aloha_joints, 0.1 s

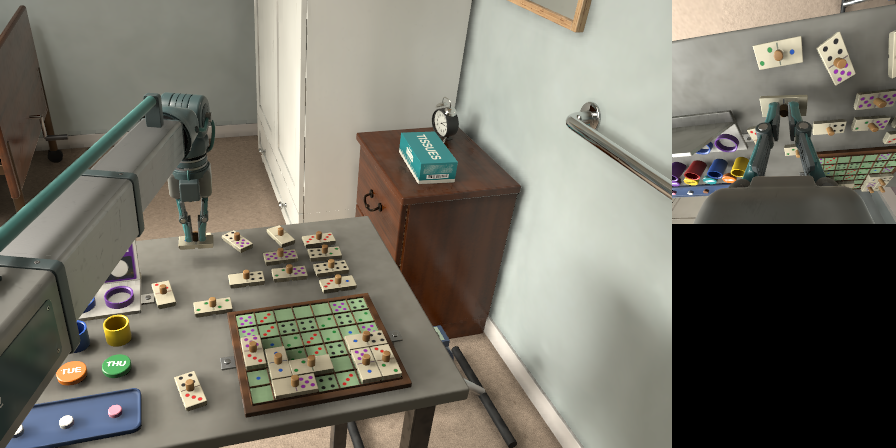R joints 48 87 175 181 0 -87 -15, 592 -610 866, 0 0 -100, -56 -83 0, 11. Torso joints 645. Base. Camera -230 -140 1485, 59 -60 -54, -69 -72 4
[0.846, 1.521, 0.175, 0.181, 0.003, -1.520, -0.257, 0.11, 0.645, 0.000, 0.000, 0.000]

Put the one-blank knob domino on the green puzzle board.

[0.885, 1.537, 0.150, 0.156, 0.003, -1.535, -0.044, 0.07, 0.645, 0.000, 0.000, 0.000]
